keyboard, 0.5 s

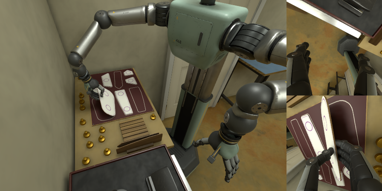R -284 713 771, 34 94 6, -92 35 -17, 0, tips 0 -8 145, 23 8 147, 0 8 146, -23 8 146. L 271 560 266, 1 100 1, -63 0 78, 126, tips 0 76 145, 23 -74 147, 0 -74 147, -23 -74 147. Base. Camera 1676, 1 67 74, 100 -2 0

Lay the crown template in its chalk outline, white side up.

R> a9 f7 s1
